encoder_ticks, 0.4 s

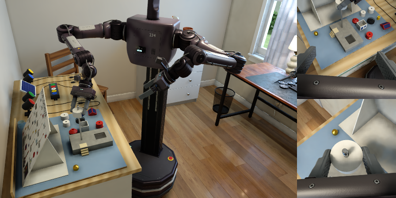R joints 87 55 -100 112 -44 -37 -54, 589 -178 228, 69 8 -72, 11 -99 0, 54. L joints 68 66 -55 112 -62 23 -118, 491 129 365, 17 -75 -63, -98 -19 -4, 110. Torso joints 810. Base. Camera 1403 461 879, -82 -28 -50, -35 94 5
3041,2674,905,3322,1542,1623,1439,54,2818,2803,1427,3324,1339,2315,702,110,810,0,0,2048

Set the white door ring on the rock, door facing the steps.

2946,2555,909,3233,1480,1465,1642,44,2818,2802,1427,3324,1339,2315,702,110,810,0,0,2048
